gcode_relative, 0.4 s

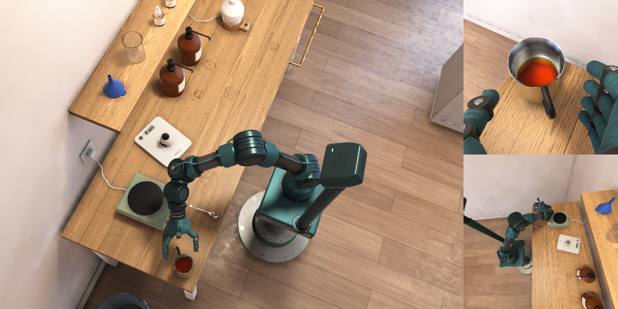R 383 526 112, -35 65 -67, 88 47 0, 97, tips 0 -59 144, 35 57 147, 12 57 147, -12 57 147, -35 57 147. Camera 194 789 1797, 8 -39 -92, -93 -37 7

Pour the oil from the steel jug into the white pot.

G91 G1 X-17.6 Y25.6 Z-28.4 A0.0 B0.0 C0.0 S85.4
M100 (thumb) 0.0 7.7 0.9
M100 (index) 0.0 -3.9 0.0
M100 (middle) 0.0 -3.9 0.0
M100 (ring) 0.0 -3.9 0.0
M100 (little) 0.0 -3.9 0.0
